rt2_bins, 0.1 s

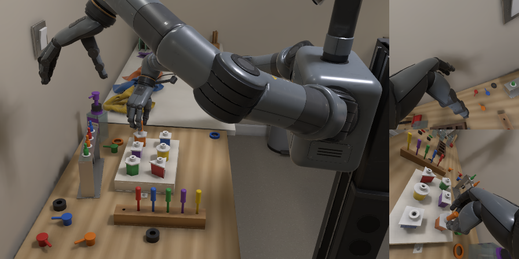R 607 -216 133, 1 5 -100, 28 96 5, 29, tips 17 24 124, 26 70 125, 6 70 125, -13 41 64. L 639 200 462, 0 0 -100, -94 -34 0, 96, tips 17 13 122, 29 -106 123, 6 -107 125, -18 -107 121. Base. Camera 278 961 764, 10 -88 -47, -99 -14 6

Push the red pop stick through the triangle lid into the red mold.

0 128 128 132 128 128 128 177 128 128 128 128 128 128 128 128 128 128 128 128 128 128 128 128 128 128 0 128 128 128 128 128 128 128 128 128 128 128 128 128 128 128
